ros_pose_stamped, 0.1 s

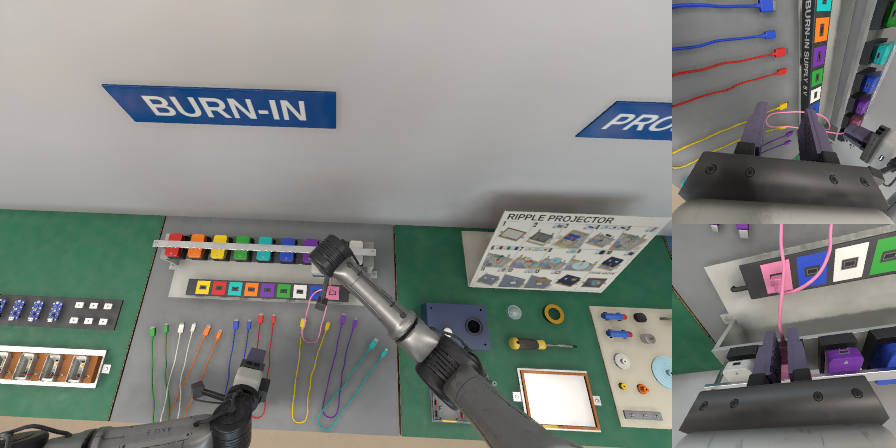R 386 11 142, 1 -1 -100, 4 100 -1, 11. L 159 199 154, 60 1 -80, 76 -29 58, 38. Base. Head 0 69. Camera 216 0 942, 36 0 -93, 0 -100 0
right_pose: {position: {x: 0.3865, y: 0.0108, z: 0.1424}, orientation: {x: 0.020, y: 1.000, z: -0.006, w: 0.007}}
right_gripper: {position: 0.0114}
left_pose: {position: {x: 0.1592, y: 0.1992, z: 0.1539}, orientation: {x: 0.760, y: 0.566, z: 0.260, w: 0.185}}
left_gripper: {position: 0.0379}
base: {forward: 0.0000, left: 0.0000, turn_left: 0.000}
head: {pan: -0.001, tilt: 1.199}

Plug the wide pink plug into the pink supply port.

right_pose: {position: {x: 0.3865, y: 0.0108, z: 0.1424}, orientation: {x: 0.021, y: 1.000, z: -0.006, w: 0.007}}
right_gripper: {position: 0.0225}
left_pose: {position: {x: 0.1591, y: 0.1992, z: 0.1537}, orientation: {x: 0.760, y: 0.566, z: 0.260, w: 0.185}}
